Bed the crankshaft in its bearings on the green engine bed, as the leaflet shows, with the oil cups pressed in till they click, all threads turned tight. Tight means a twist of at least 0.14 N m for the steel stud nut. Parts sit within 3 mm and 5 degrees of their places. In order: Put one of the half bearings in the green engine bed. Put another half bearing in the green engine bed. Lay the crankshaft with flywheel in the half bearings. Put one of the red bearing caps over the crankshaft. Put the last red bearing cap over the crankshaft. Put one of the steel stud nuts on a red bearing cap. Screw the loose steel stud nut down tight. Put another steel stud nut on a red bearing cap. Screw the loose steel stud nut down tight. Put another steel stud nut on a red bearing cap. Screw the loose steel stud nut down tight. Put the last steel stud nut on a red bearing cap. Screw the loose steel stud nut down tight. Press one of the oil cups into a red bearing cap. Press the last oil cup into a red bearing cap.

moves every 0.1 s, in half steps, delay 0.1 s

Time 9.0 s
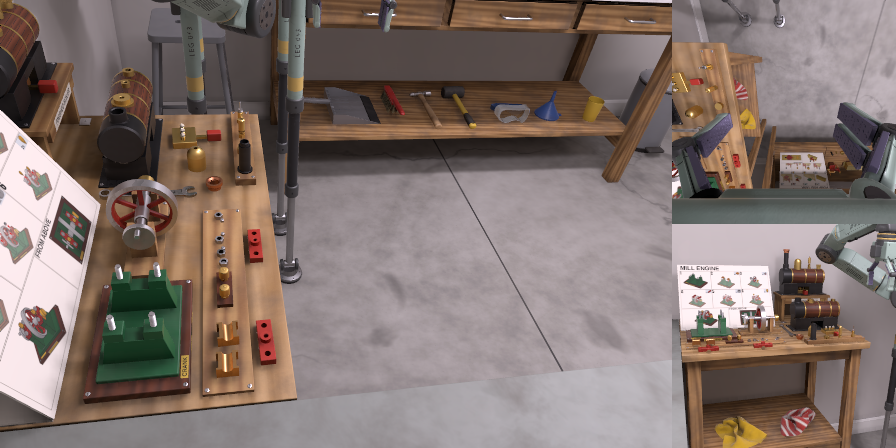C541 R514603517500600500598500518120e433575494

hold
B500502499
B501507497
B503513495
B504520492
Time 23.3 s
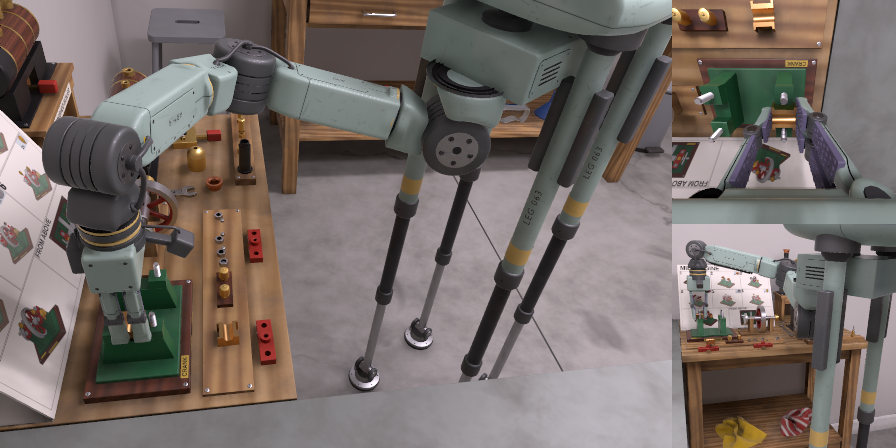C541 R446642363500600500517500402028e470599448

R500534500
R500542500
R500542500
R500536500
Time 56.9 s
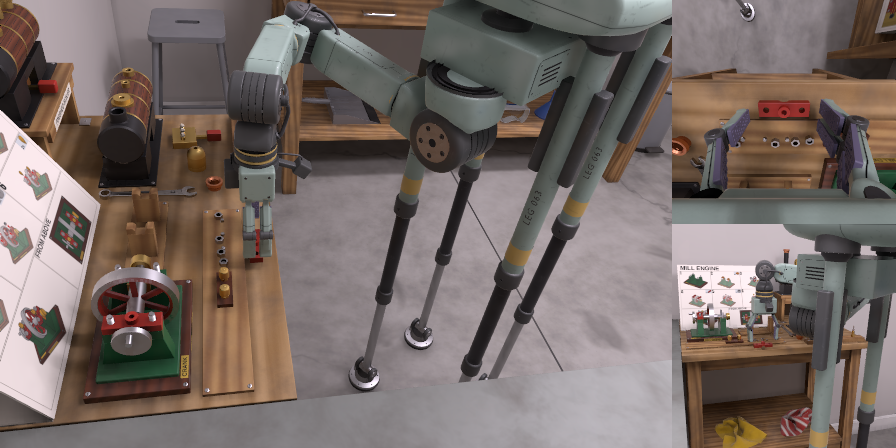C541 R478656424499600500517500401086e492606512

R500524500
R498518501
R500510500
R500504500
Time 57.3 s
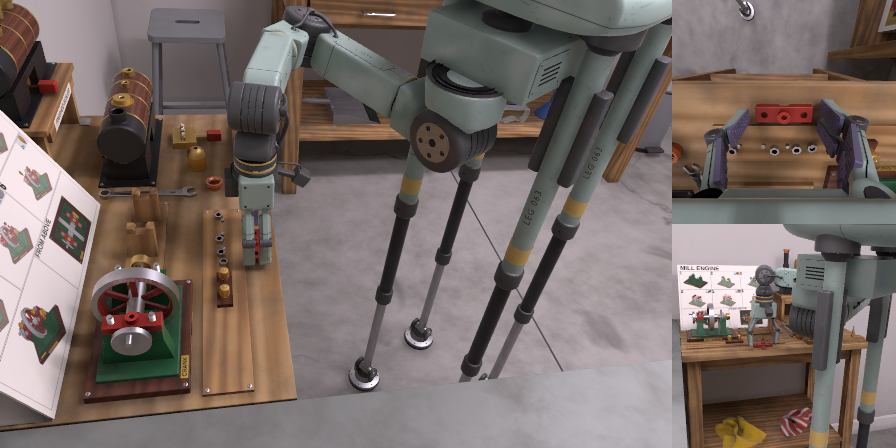C541 R478660424500600500517500401086e492608513

hold
R500500500500500500479
hold
hold
hold
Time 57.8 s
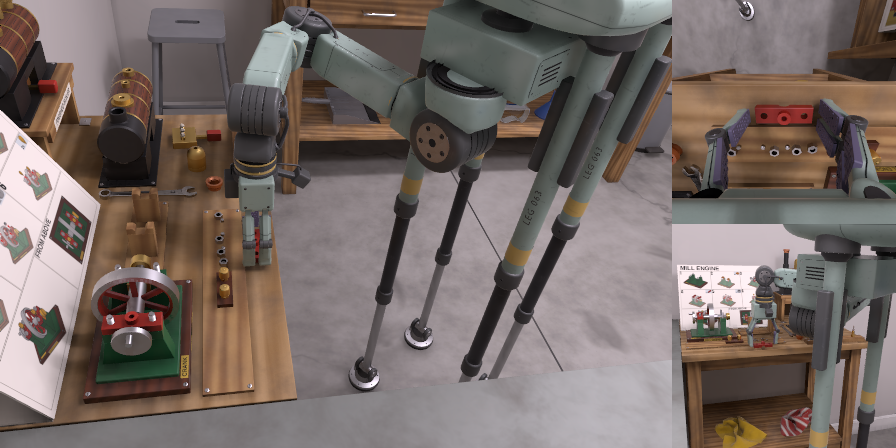C541 R478660424500600500517500401079e492608513

hold
hold
hold
R500500500500500500492
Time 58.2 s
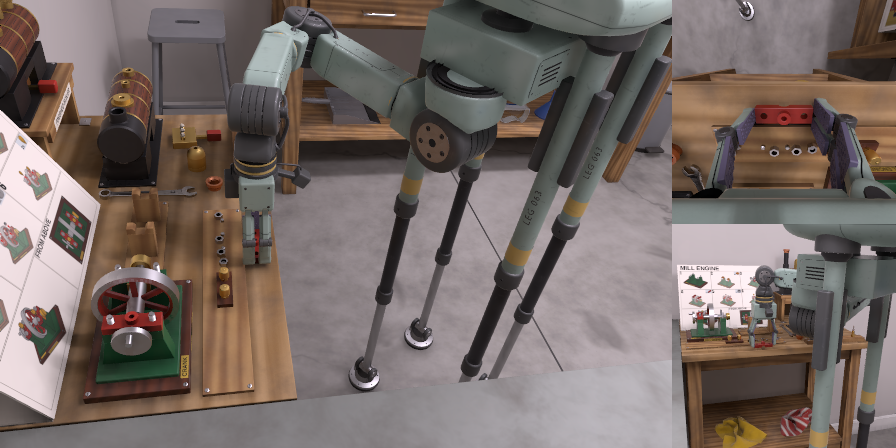C541 R478660424500600500517500401072e492608513

hold
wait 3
R500490500
R499476498
R495456496500506500500
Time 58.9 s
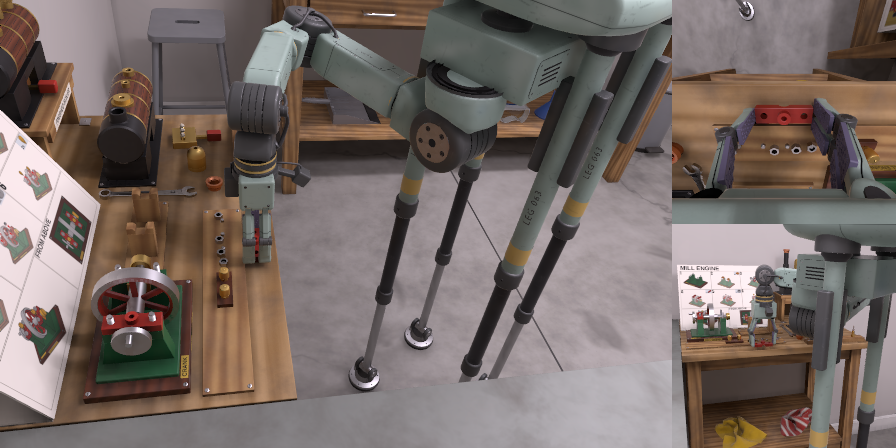C541 R478659424500600500517500401071e492608513

R490442492500512500500
R481440479500526500500
R471446466502540499500
R460450456502552499500
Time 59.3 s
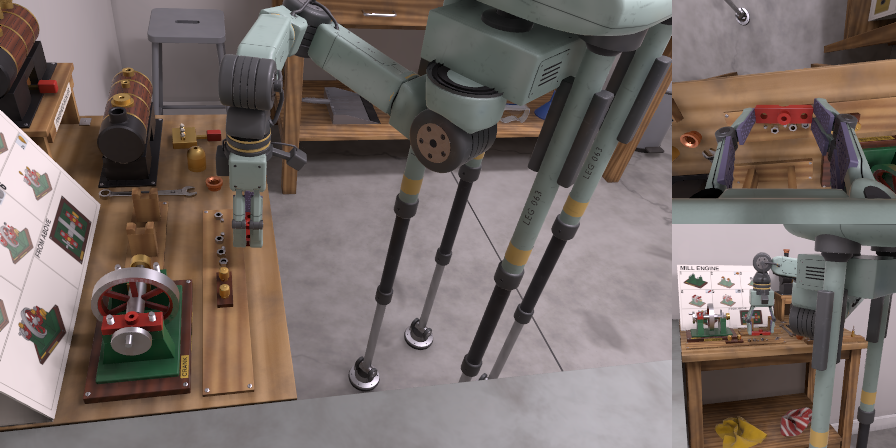C541 R475648421500600500503500400071e491602510

R452450447500560500500
R450452444498564501500
R451452445498566501500
R449452446499566503500
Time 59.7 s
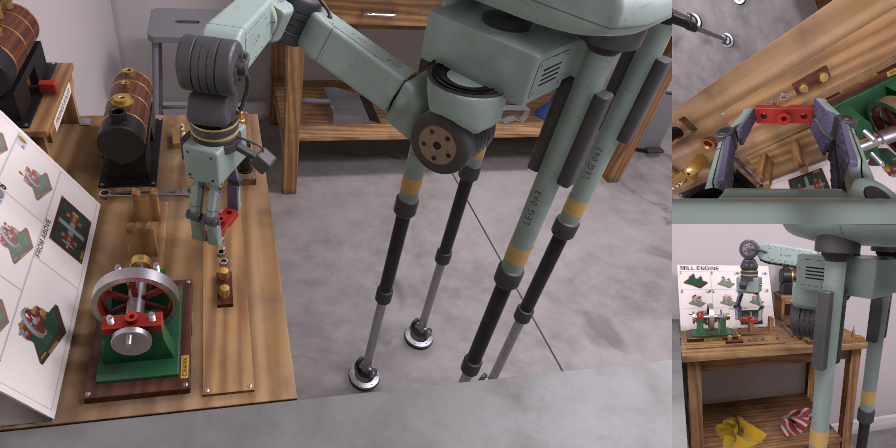C541 R464636408501600500454501411071e484588495

R450452444499566503500
R449456442498564501500
R446458441498566501500e479484429
R449464446500560500500e479494433
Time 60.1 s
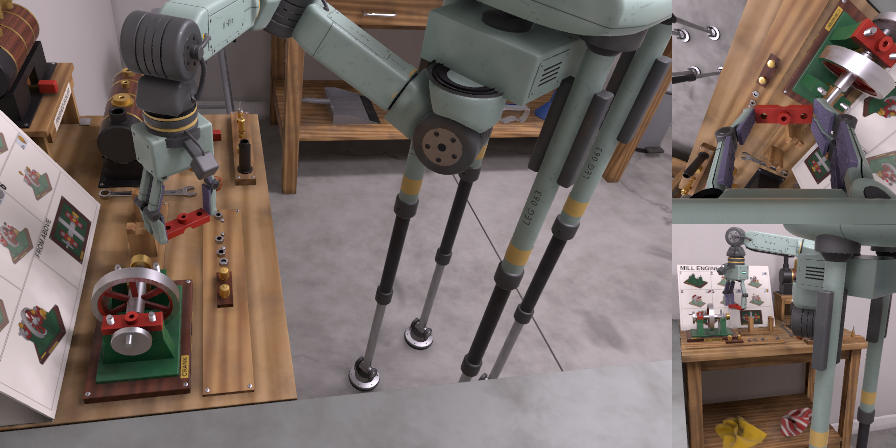C541 R454627397501600500422501438071e482581484

R454472450501556502500e485490437
R460482456501548502500e493488449
R469492463499538503500e495490456
R477508474498526501500
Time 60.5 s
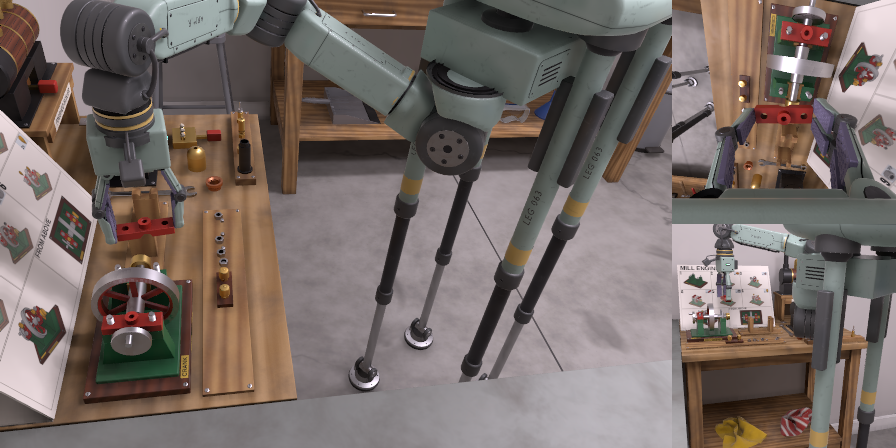C541 R445622387501600501404501472071e479579470

R484520484498516501500
R491524493500508500500
R497518499
R500508500
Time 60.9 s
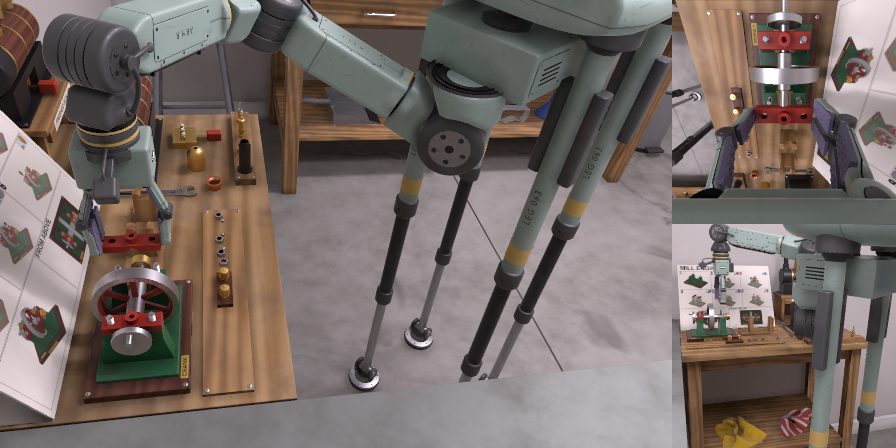C541 R442626384501600500402501483071e477580466

hold
hold
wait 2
R500510500
R500520500
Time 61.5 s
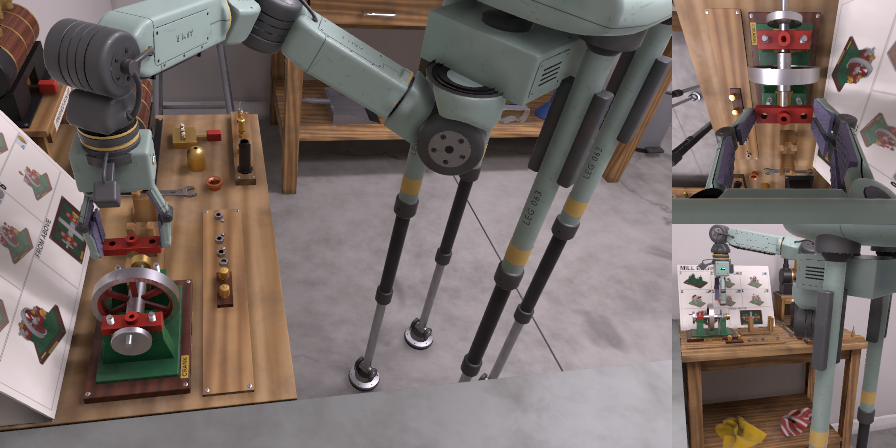C541 R442627384500600500402500482071e477581466

R500528500
R500530500
R501528502
R500526500
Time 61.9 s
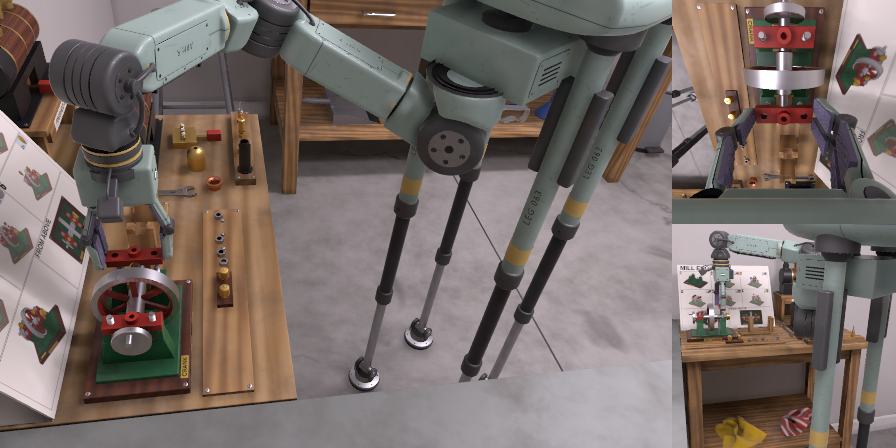C541 R442633384500600500402500482071e476583467

R500526500
R500526500
R500522500
R500518500
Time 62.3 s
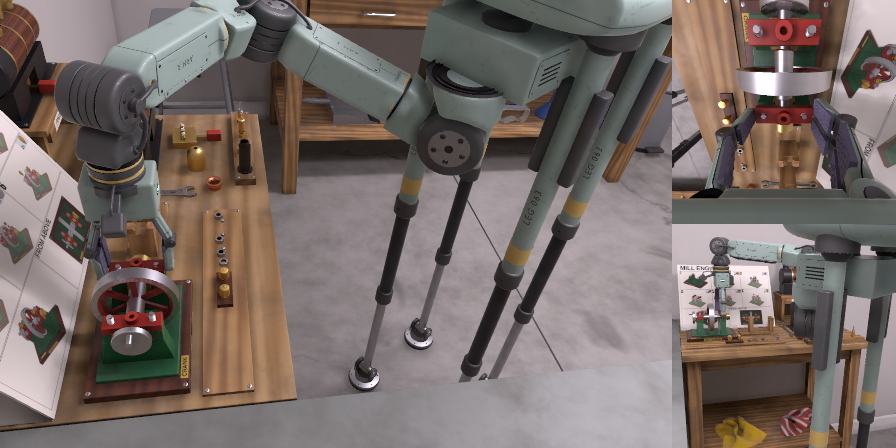C541 R442638384500600500402500482071e475585468

hold
hold
R500502500500502500500
hold
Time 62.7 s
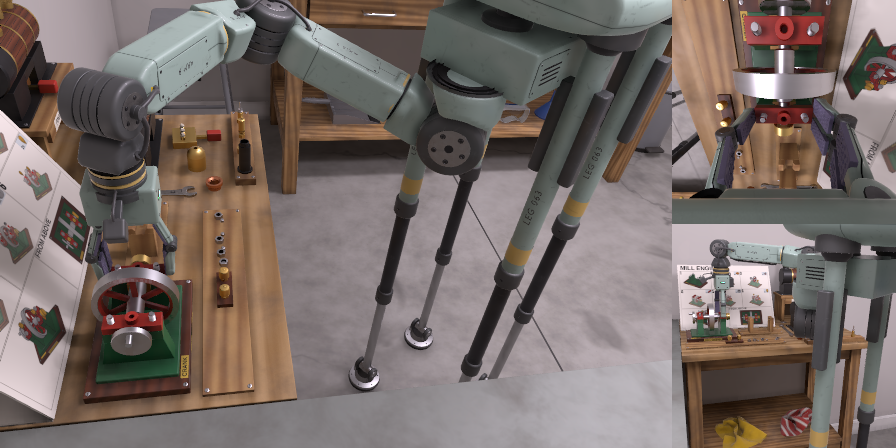C541 R442640384500600500402500483072e475586468

hold
R500500500
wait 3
R500500500500500500510
hold
hold
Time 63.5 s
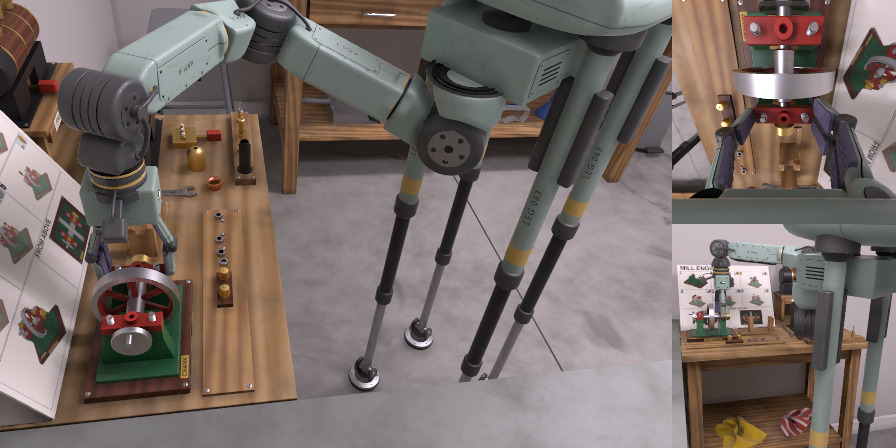C541 R442640384500600500401500483075e475586468

hold
hold
hold
R500490500
R501478502
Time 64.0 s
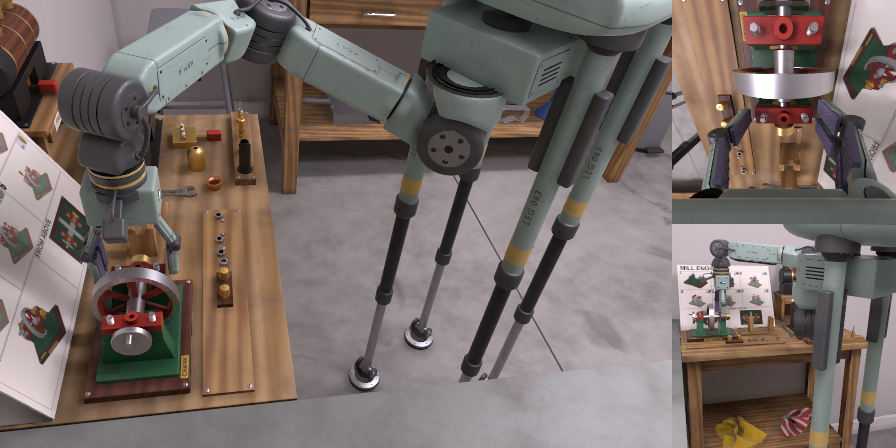C541 R442639384500600500401500483082e475586468

R504464511500496500500
R509460527500494500460
R518470554500488500460
R527488580500482500460
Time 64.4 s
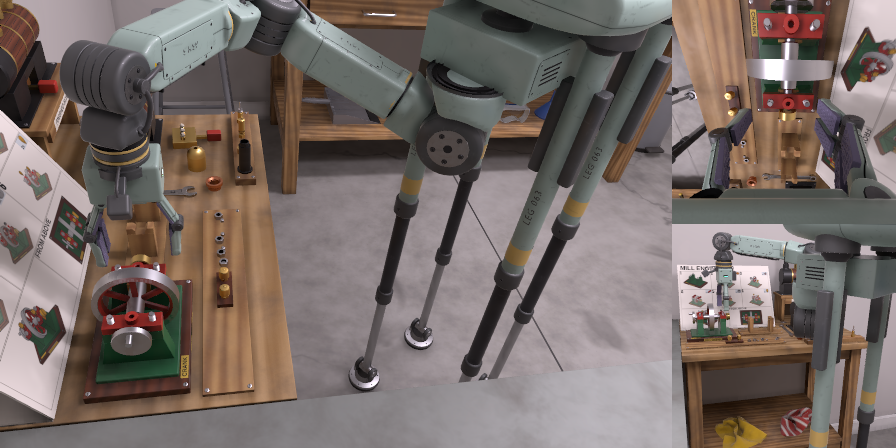C541 R444632388500600500402500480078e477583470

R531504595500478500460
R534518603500478500460
R535534605501476497463
R533546599501476497500
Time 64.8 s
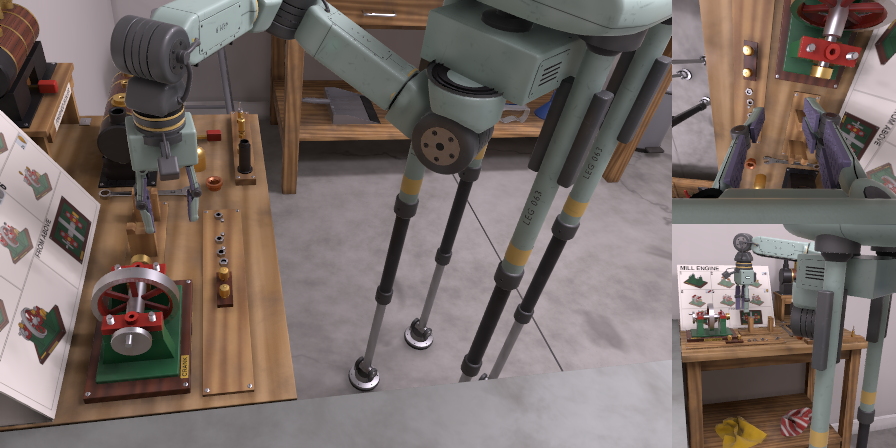C541 R451635411499600500407499463040e485586494

R532552597502476499500
R532550593502478499500
R529546583501480497500
R524542572501482497500
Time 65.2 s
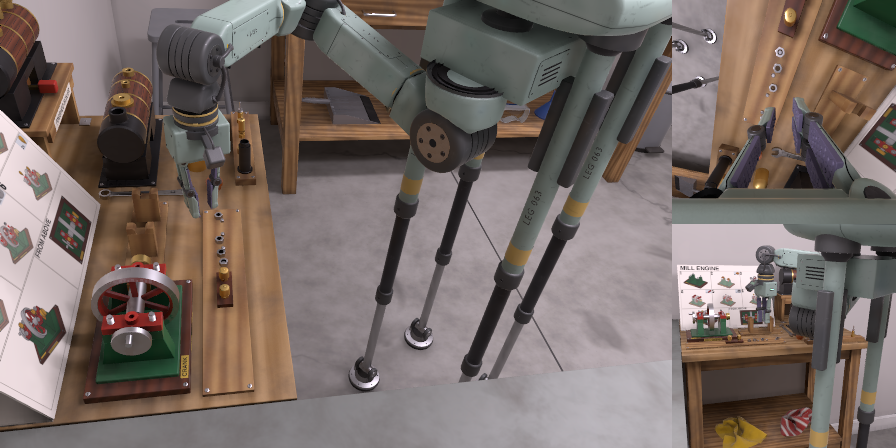C541 R458646431500600500414500448021e496594513

R517540553502486499500
R513538534500492500500
R507532516500496500500
R501522506
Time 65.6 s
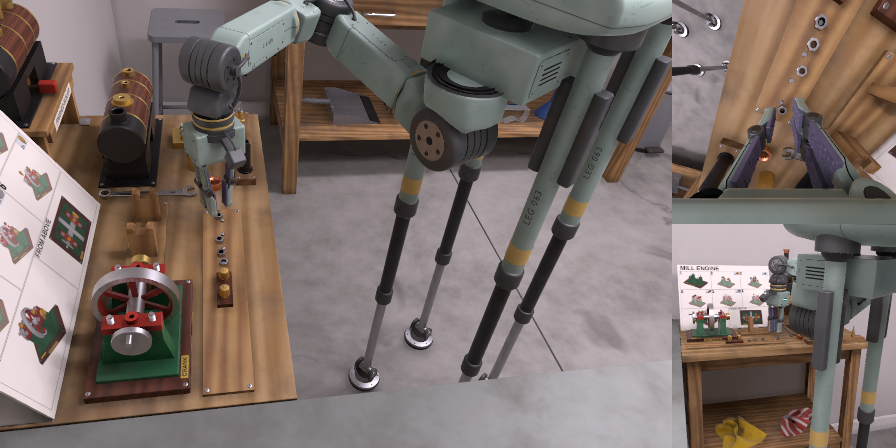C541 R461653439500600499418499442021e501599519

hold
hold
R500500500
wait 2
R500504500
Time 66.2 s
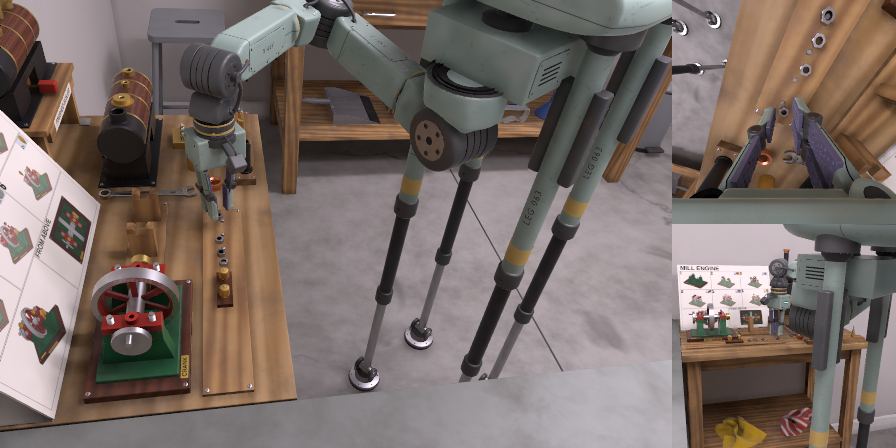C541 R461655439500600500419500442021e501600520

R500508500
R500510500
R500510500500498500500
R500512500
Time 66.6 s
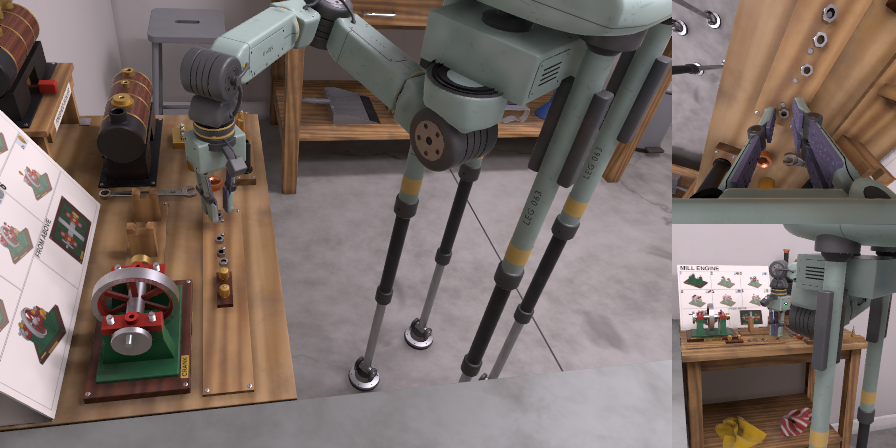C541 R461656439500600500419500442021e501601520

R500512500
R500512500
R500512500
hold
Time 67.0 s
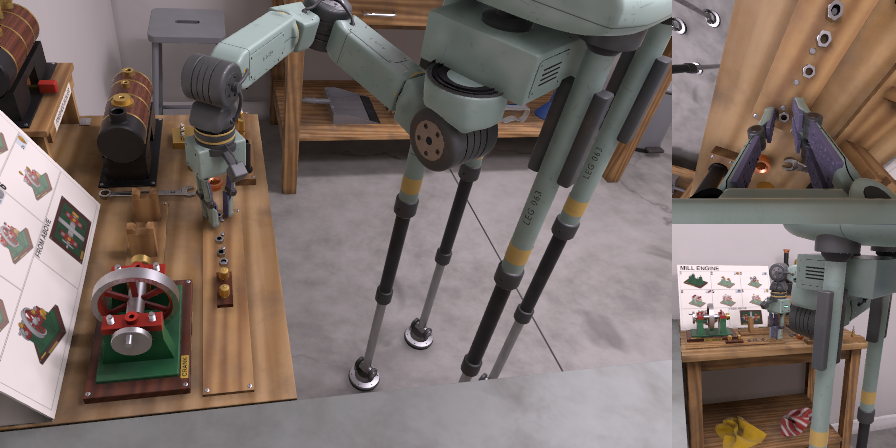C541 R461659439500600500419500441021e501602520

hold
R500500500
hold
R500500500500500500489
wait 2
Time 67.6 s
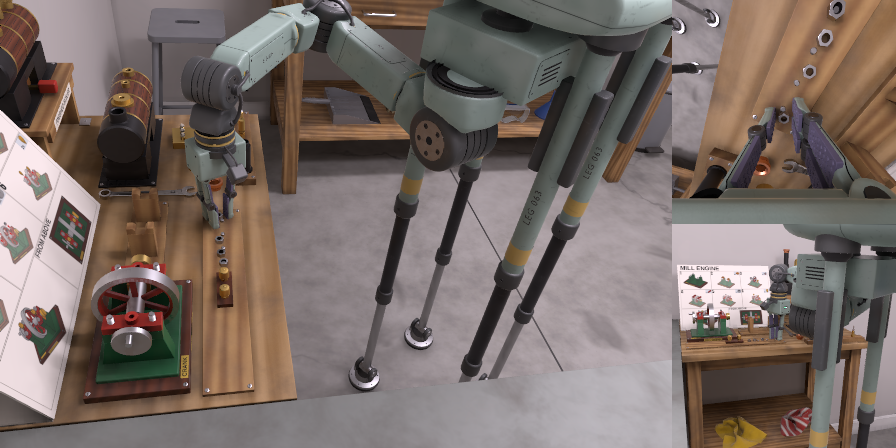C541 R461660439500600500419500441018e501603520

hold
hold
hold
R500488500500500500497
R500476500500498500500
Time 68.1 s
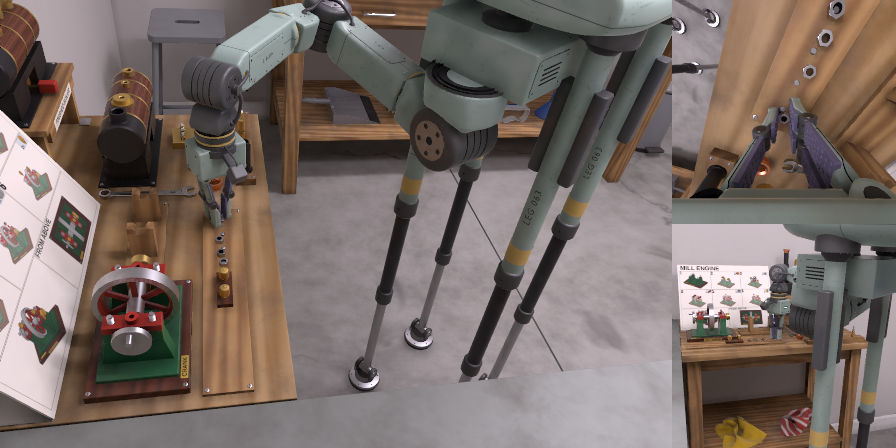C541 R461659439500600500419500441013e501603520

R499462494500492500500
R495454484500482500500
R493458469500468500500
R491464457500454500500
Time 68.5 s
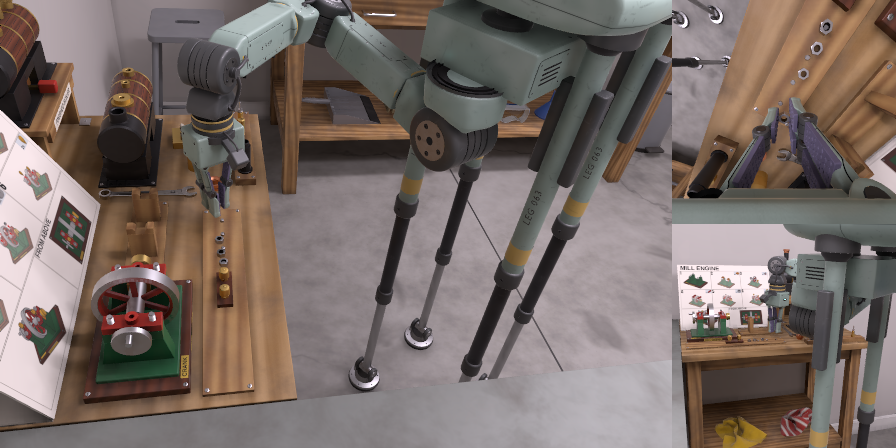C541 R460651437500600500425500434012e500599519

R488468449502442499500
R487468443500436500500
R486468438500432500500
R486468438500432500500
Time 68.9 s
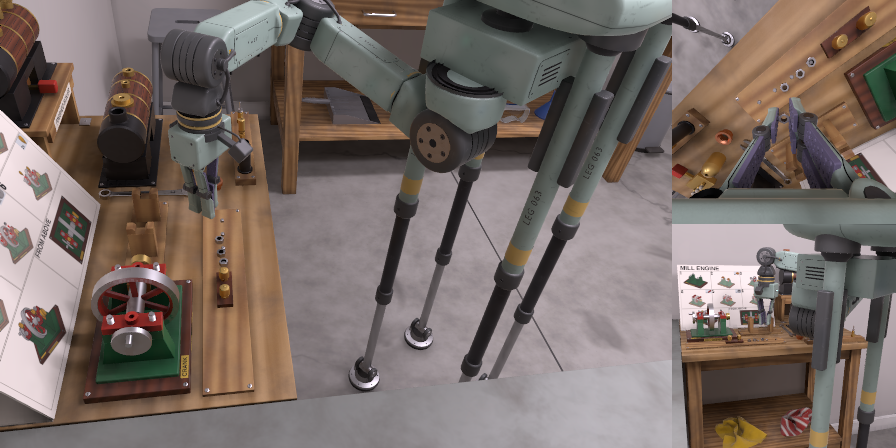C541 R458644426500600500459500409012e492598510

R486468438500432500500e467476445
R487468440498432501500e477460446
R486466438498432501500e475472443
R486468438500432500500e470492441
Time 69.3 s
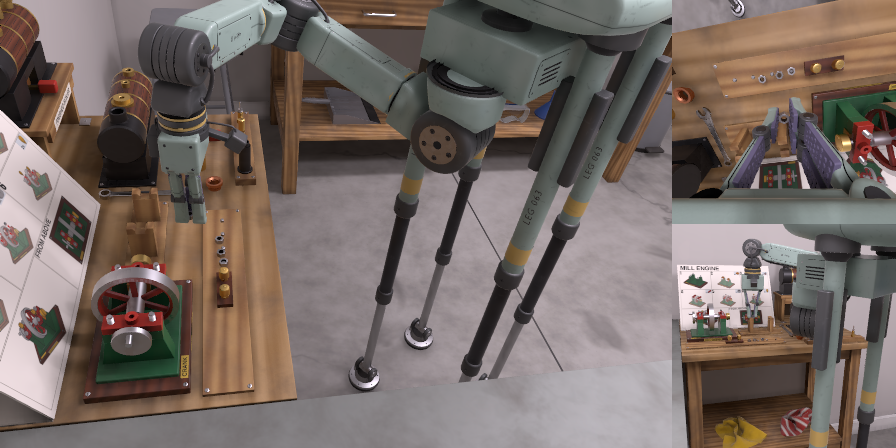C541 R455637413500600500508500400012e484594498

R486470438500432500500e468498435
R486472438499432503500
R486476438498434501500
R486482441500438500500
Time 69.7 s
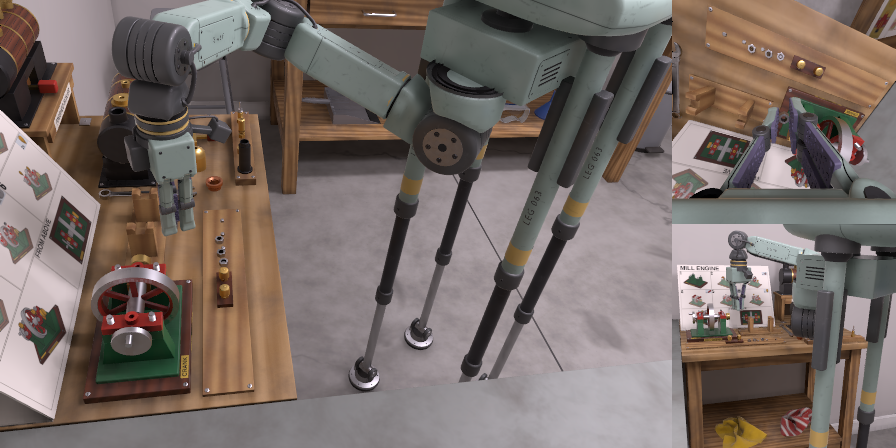C541 R452630398500600500559500419012e477592481

R488486444500444500500
R491492457499454503500
R492496467498466501500
R495504475500476500500
